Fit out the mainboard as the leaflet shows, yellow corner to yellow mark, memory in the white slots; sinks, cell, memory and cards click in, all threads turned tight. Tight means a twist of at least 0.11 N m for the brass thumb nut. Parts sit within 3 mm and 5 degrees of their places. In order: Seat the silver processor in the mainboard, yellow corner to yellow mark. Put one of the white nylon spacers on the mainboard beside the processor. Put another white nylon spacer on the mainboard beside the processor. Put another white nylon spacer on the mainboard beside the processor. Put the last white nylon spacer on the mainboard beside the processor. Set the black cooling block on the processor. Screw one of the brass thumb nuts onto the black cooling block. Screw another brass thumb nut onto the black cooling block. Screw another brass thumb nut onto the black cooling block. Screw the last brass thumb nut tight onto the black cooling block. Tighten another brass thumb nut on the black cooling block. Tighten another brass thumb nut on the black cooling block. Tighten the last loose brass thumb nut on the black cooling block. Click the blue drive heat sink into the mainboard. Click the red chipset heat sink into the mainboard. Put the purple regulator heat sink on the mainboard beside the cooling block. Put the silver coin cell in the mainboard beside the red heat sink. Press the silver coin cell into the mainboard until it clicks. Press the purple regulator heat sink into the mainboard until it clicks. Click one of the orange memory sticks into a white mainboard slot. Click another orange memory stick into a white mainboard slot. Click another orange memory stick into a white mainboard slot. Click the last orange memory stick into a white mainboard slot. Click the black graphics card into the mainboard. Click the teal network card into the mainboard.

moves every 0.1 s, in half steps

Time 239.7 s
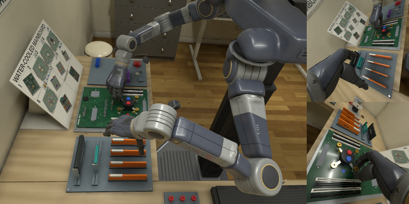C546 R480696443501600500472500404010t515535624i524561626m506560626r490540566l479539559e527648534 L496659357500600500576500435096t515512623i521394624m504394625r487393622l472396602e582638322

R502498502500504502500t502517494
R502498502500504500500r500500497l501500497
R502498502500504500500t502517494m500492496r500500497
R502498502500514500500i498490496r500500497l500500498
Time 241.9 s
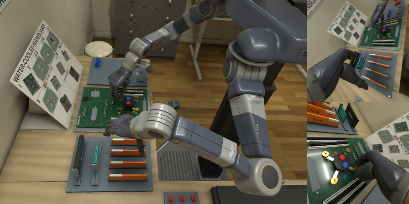C546 R480696444500600500425500434005t513537624i525560626m506555624r490543556l478541551e536658530 L496659357500600500576500435096t515512623i521394624m504394625r487393622l472396602e582638322

R504498500500552500500t510523490m500494497e517530461
R504498498500562500500
R504498498500564500500t513523490i496484493
R504498498500564500500e500524446
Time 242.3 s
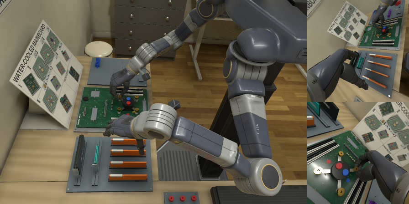C546 R480696443500600500404500474005t508538623i525559625m507557624r490543556l478541551e540665520 L496659357500600500576500435096t515512623i521394624m504394625r487393622l472396602e582638322

R504498500500560500500t517522490i496485494m499492496
R504498498500538500500
Rt508521492i497486495m499495498
R504498496500502500500
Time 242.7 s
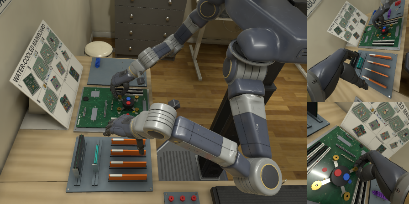C546 R480696444500600500400500496000t507542622i524559626m505551622r490543556l478541551e540667513 L496659357500600500576500435096t515512623i521394624m504394625r487393622l472396602e582638322

R504498496
hold
Rt510509497i498491497m500501500r500499502l500499501
Rt509496502i499499499m501508503r500498506l501499503
Rt509486504i500504500m501514504r500499506l501498507
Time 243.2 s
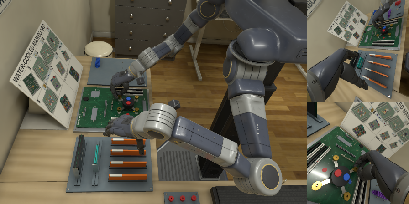C546 R480696444500600500400500497000t506543621i524560626m505552622r490542558l478541552e539668513 L496659357500600500576500435096t515512623i521394624m504394625r487393622l472396602e582638322

Rt509485503i500505500m501513503r500498507l500499504
Rt510487502i500505500m501507501r500499505
Rt504495500i500502500r500499503l500500502
Rt500499500l501499503
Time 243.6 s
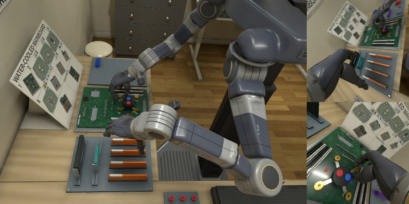C546 R480696443500600500400500496023t517527624i524565626m507565625r490540565l478539557e539667513 L496659357500600500576500435096t515512623i521394624m504394625r487393622l472396602e582638322

Rt498502500r500500501
hold
R502496502
R502488502
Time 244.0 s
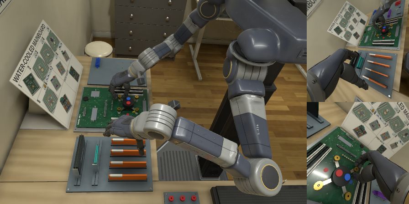C546 R480696443500600500400500496021t515529624i524565626m507565625r490540566l479538559e539667513 L496659357500600500576500435096t515512623i521394624m504394625r487393622l472396602e582638322

R502476500
R502462500
R504456500500498500500
R510464496500482500500e480488509
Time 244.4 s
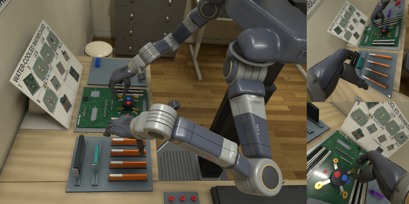C546 R480689443500600500400500495021t515529624i524565626m507565625r490540566l479538559e536666512 L496659357500600500576500435096t515512623i521394624m504394625r487393622l472396602e582638322

R516474492500466500500e491488522
R522486485500454500500e501490526
R525496481500446500500e505492528
R527500481500444500500e503490530
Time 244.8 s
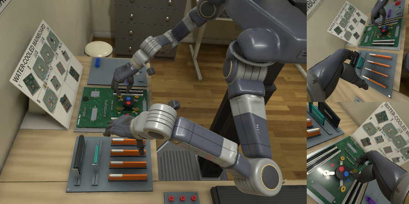C546 R484685439500600500407500463021t515529624i524565626m507565625r490540566l479538559e535664518 L496659357500600500576500435096t515512623i521394624m504394625r487393622l472396602e582638322

R525498481498444500500e497486530
R525498481498444500500e491482528
R527500481500444500500e485478524
R527500479500446500500e479474521
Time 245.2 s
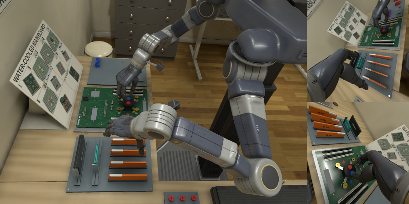C546 R490685435500600500431500428021t515529624i524565626m507565625r490540566l479538559e533660524 L496659357500600500576500435096t515512623i521394624m504394625r487393622l472396602e582638322

R525500481500446498500e474474517
R525498481498444498500e472474511
R525498481498444500500e470472507
R527500479500444500500
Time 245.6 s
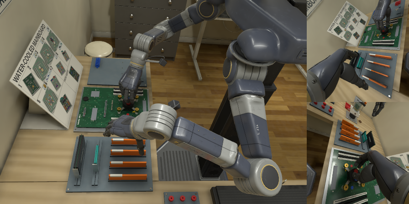C546 R495685430500600500467500406021t515529624i524565626m507565625r490540566l479538559e527654526 L496659357500600500576500435096t515512623i521394624m504394625r487393622l472396602e582638322

R527500479500446500500
R522506483498452500500
R518514489498462500500
R512524496500478500500
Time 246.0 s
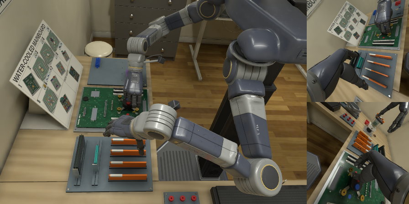C546 R500687426500600500502500400021t515529624i524565626m507565625r490540566l479538559e521650524 L496659357500600500576500435096t515512623i521394624m504394625r487393622l472396602e582638322

R506532498
R504534500
R502530502
R502522502
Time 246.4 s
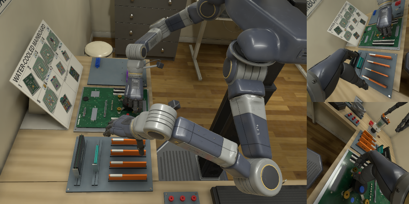C546 R501694426500600500506500400021t515529624i524565626m507565625r490540566l479538559e523653523 L496659357500600500576500435096t515512623i521394624m504394625r487393622l472396602e582638322

R500514502
hold
R502500502
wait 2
R502500502t500504500i500495500m500496500
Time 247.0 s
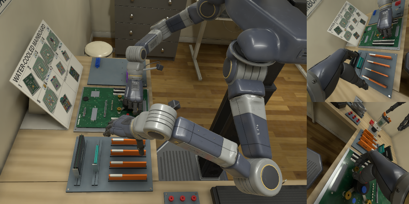C546 R500696426500600500505500400021t515529624i524565626m507565625r490540566l479538559e524653523 L496659357500600500576500435096t515512623i521394624m504394625r487393622l472396602e582638322

Rt500505500i500494500m500495500
R502500502500502500500t500505500i500494500m500495500
R502498502500504500500t500505500i499499500m499500500
Rt500505500i499500499
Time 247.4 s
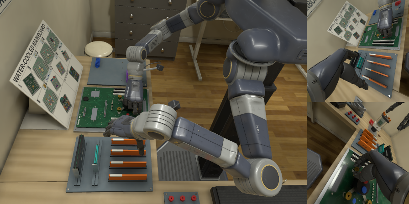C546 R501696425500600500504500400012t515534625i524560626m507561626r490540566l479538559e524654523 L496659357500600500576500435096t515512623i521394624m504394625r487393622l472396602e582638322

R500500504500502500500t501505498i499495498m500496498l500501500
R500500504500504500500t502512495i499489497m500491496r500500497l500501498
Rt502515494i498487497m500489496l501500497
R502498502500504500500t502516494i498488496r500500497l501500497
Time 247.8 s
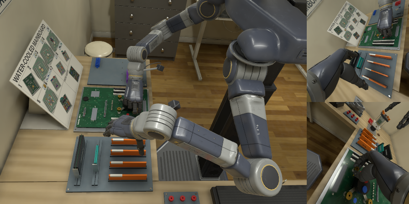C546 R501696426501600500502500400008t515536624i525559626m506560625r490540564l479539558e525654523 L496659357500600500576500435096t515512623i521394624m504394625r487393622l472396602e582638322

R502498502500508500500t502518493i497488495m499490496r500500497l501501497
R502500504500528500500t502520492i497488495m499490495r500500497
R502500504500552502500r500500497l500500498
R500498502500562502500t504521491i497487495m500489495r500500497l500500498e544534495
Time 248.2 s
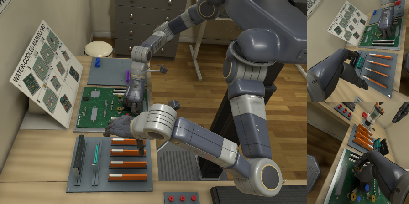C546 R501696426500600500480500402007t513537624i524558625m506560625r490540561l479540554e530658523 L496659357500600500576500435096t515512623i521394624m504394625r487393622l472396602e582638322

R500498502500564500500l500500498
R500498502500564500500m499488495r500501497l500501498
R500498502500564502500
R500498504500566502500
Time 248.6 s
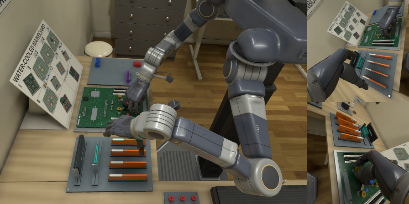C546 R501696425501600499437500422007t512537623i524557625m506560625r490541557l479541552e541667518 L496659357500600500576500435096t515512623i521394624m504394625r487393622l472396602e582638322

R498498504502566502500t507522492r500501499l500501499
R498498504502564500500e523522449
R498498504500560500500
R498498506500538502500t509522491i497489496m500487494r499502499
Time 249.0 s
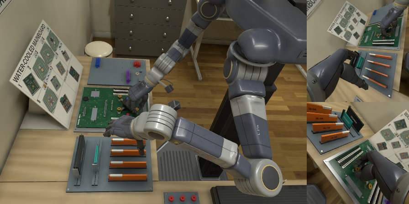C546 R501696425501600499407500463007t509537623i524556625m506561626r490542556l478542551e548673506 L496659356500600500576500435096t515512623i521394624m504394625r487393622l472396602e582638322

R498498506502514502500
Rt512522491
hold
Rt509517494i498492497m499489495
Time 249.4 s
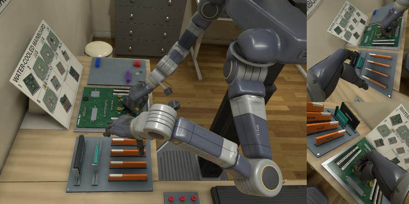C546 R501696425500600500406500465007t510537623i524557625m506561626r490543556l478542551e548672505 L496659357500600500576500435096t515512623i521394624m504394625r487393622l472396602e582638322

Rt503506499i499497499m500496499
R498498506500496500500t499499500i500501500m500501500
R498498506500492500500t499498500i500502500m500502500
R498500506500482502500t500497500i499503500m500503500
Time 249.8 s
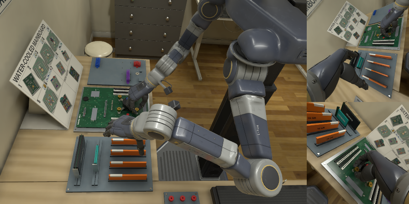C546 R501696425500600500407500463011t509535624i525560626m506562626r490543556l478542551e548672506 L496659357500600500576500435096t515512623i521394624m504394625r487393622l472396602e582638322

R500500504500446500500t500496500i499503500m500504500e483486543
R502498502500412500500t503496500i499504499m500502500r500498504l500498504
R502498504500398500500t504497500i499504499r500499503l500499503
R502500504500396500500t504498500r500498506l501498505
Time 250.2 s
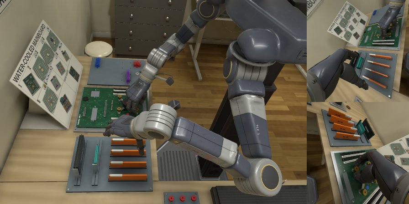C546 R501696426500600501441501420019t512530624i524564625m506565626r490542559l478540554e540666518 L496659357500600500576500435096t515512623i521394624m504394625r487393622l472396602e582638322

R500500502500396500500i500501500r500500504l501500503
R500498500498400498500t502499500i500499500r500500504l500500503
R500494500496434498500r500500502l500500502
R500494500496474500500r500500502
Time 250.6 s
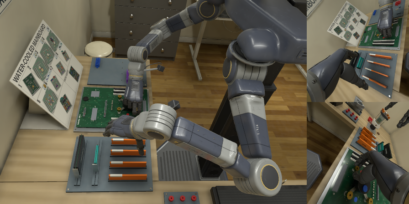C546 R500696426500600500503500400021t515529624i524565625m506565626r490541564l478540557e524653524 L496659357500600500576500435096t515512623i521394624m504394625r487393622l472396602e582638322

Rr500500502l501500501
Rl501500501
Rt500501500m500496499r500499501l501499502
Rt500504500i500497500m500494499r500499501
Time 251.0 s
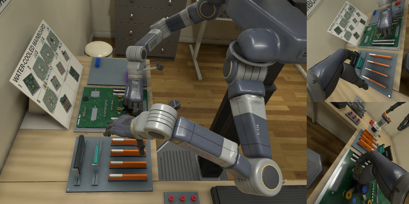C546 R501696426500600500505500400020t515529624i524564625m506564626r490541565l479539559e523653524 L496659357500600500576500435096t515512623i521394624m504394625r487393622l472396602e582638322

Rm500494500
R502500502500502500500i500497501m500501500
R502500502t500503500i500502500
R502500502500504500500i500502500m500501499
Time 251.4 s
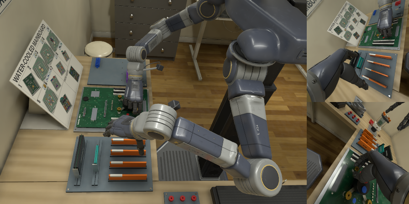C546 R501696426500600500504500400014t515533624i524563626m506562625r490540566l479539560e523653524 L496659357500600500576500435096t515512623i521394624m504394625r487393622l472396602e582638322

Rt500503501
R502498502500502500500t500503500
R502498502500502500500t500504500
R502498502500504500500t500503499i500498500m500499500
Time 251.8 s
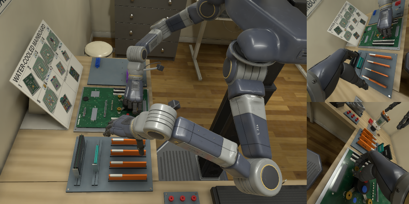C546 R500696426500600500502500400013t515536625i524564625m506562625r490540566l479539560e524653524 L496659357500600500576500435096t515512623i521394624m504394625r487393622l472396602e582638322

R502498502500506500500t501510496i499494498m500495498r500500498l500501498
R502498500500516500500t501513495i499493498m500494498r500500497l501500497
R502498500500530500500t501513495m500494497r500500497l501500497
R502498502498540502500t502515494i499493498m500493497r500500497l501500497
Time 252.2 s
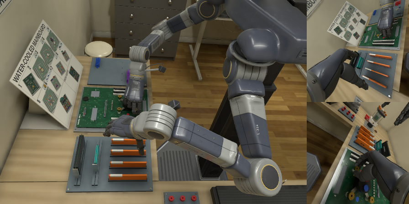C546 R501696426501600500489500401009t514537624i524562625m506561625r490540563l479539557e526655524 L496659357500600500576500435096t515512623i521394624m504394625r487393622l472396602e582638322

R502498502498544502500t503517494r500500497
R502498500500530500500i498493498m499492497r500500497l500500498e518514495
R500498500500512500500t505518493i498492497r500500497l500500498
Rt507520492i498492497m499490496l500501498
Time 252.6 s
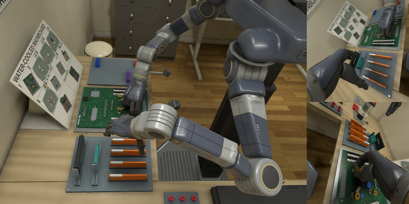C546 R501696426500600499468500405008t513538624i524562625m506560624r490540560l479539554e532659524 L496659357500600500576500435096t515512623i521394624m504394625r487393622l472396602e582638322

Rt507522491i498491497r500501497l500501498
Ri498490497l500501498
Rm500495498
R504498500500500500500
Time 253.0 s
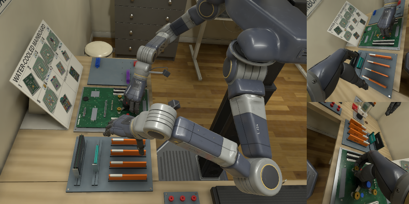C546 R500696426500600499467499405007t514538623i524562625m506558624r490541557l478540552e532659524 L496659357500600500576500435096t515512623i521394624m504394625r487393622l472396602e582638322

R504498500500516500500i498489496r500501499l500501499
R504498500500532500500
R504498498500528500500
Rt507521491m500495497r499502499l500501500
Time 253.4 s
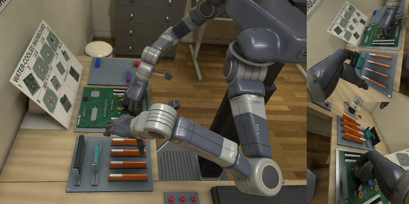C546 R501696426500600500452500413006t512539623i524562625m506558624r490542556l478541551e536662522 L496659357500600500576500435096t515512623i521394624m504394625r487393622l472396602e582638322

hold
hold
R502498500500526500500t509521491
R502498500500552500500
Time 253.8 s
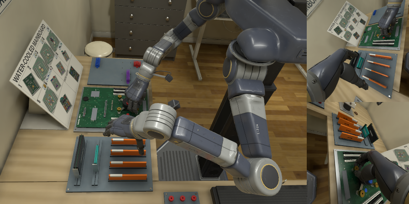C546 R501696426500600500440500420006t512539623i524562625m506558623r490543556l478542551e538664520 L496659357500600500576500435096t515512623i521394624m504394625r487393622l472396602e582638322

R504498498500562500500
R504498498500564500500t511521491i497489496e534530449
R502498498500564500500
R504498498500558500500t514521491i497488496m500496499
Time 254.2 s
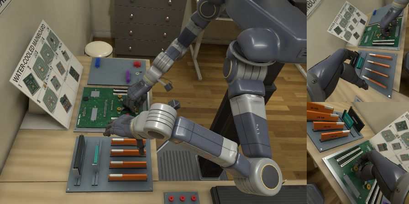C546 R500696426501600500410500456003t510540623i523562625m506554621r490543556l478542551e546671510 L496659357500600500576500435096t515512623i521394624m504394625r487393622l472396602e582638322

R506498496500536502500t507520492i499490497m500497499
hold
Ri498489497
Rt509520492m500497499
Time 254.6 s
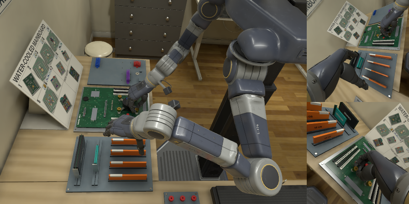C546 R500696426499600500406499466000t507544621i524561625m506553621r490543556l478542551e548672506 L496659357500600500576500435096t515512623i521394624m504394625r487393622l472396602e582638322

Rt509519493
Rt510509497i499493498m500501501r500499502l500499501
R506498498500494498500t509494502i500499500m500507503r500499504l501498505
R504498498500490498500t508485503i500503500m500511503r501497507
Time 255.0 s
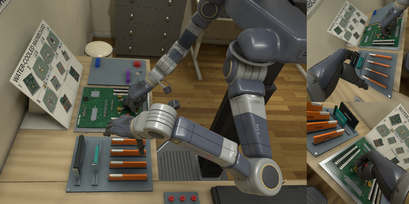C546 R500696426500600500407500464002t508542622i524561625m506557623r490542559l478540554e548672506 L496659357500600500576500435096t515512623i521394624m504394625r487393622l472396602e582638322

R506500496500480500500t509484503i500504500m500510503r500498507
R506500496500446500500t509486502r500499505l500500502e481484541
R502500502502412500500t504494501r500500502l500500502
R500500506500398500500t500499500r500500502
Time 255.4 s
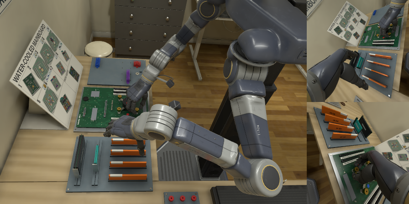C546 R501696425500600501433500425023t517527624i524565625m506564625r490540565l478540557e543668514 L496659357500600500576500435096t515512623i521394624m504394625r487393622l472396602e582638322

R502502506500396498500t499502500i500499500l500500502
R500500504500398498500
R500498502498402498500t499502500
R500496500496434500500t499501500l501499501
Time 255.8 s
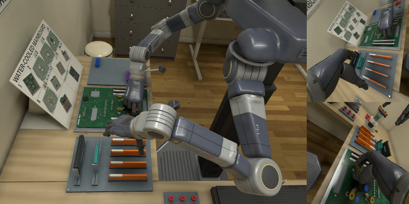C546 R500696426500600501499501400020t515529624i524564625m506564626r490540566l478540559e525653524 L496659357500600500576500435096t515512623i521394624m504394625r487393622l472396602e582638322

R500496500498472500500
hold
hold
R502498502t500502500i500498500m500497500
